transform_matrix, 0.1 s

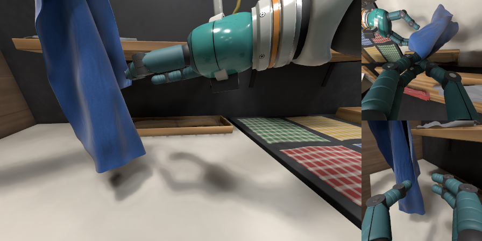R 415 28 248, 52 83 -21, 85 -53 0, 35, tips 0 -27 145, 12 26 146, -12 26 146. L 423 110 399, 20 -37 -91, 31 90 -30, 0, tips 0 5 146, 12 -7 148, -12 0 147. Base. Head -5 22. Camera 200 -8 250, 92 -8 -38, -9 -100 0
right matrix: 0.109 0.849 0.516 0.415 0.180 -0.528 0.830 0.028 0.978 0.003 -0.210 0.248; gripper: 0.035; thumb: 0.000 -0.027 0.145; index: 0.012 0.026 0.146; middle: -0.012 0.026 0.146
left matrix: -0.928 0.315 0.201 0.423 0.224 0.900 -0.374 0.110 -0.299 -0.302 -0.905 0.399; gripper: 0.000; thumb: 0.000 0.005 0.146; index: 0.012 -0.007 0.148; middle: -0.012 0.000 0.147
base: 0.000 0.000 0.000
head: -0.088 0.386

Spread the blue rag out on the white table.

right matrix: 0.109 0.850 0.516 0.417 0.180 -0.527 0.830 0.031 0.978 0.002 -0.210 0.248; gripper: 0.036
left thumb: 0.000 -0.008 0.139; index: 0.012 0.007 0.142; middle: -0.012 0.009 0.142
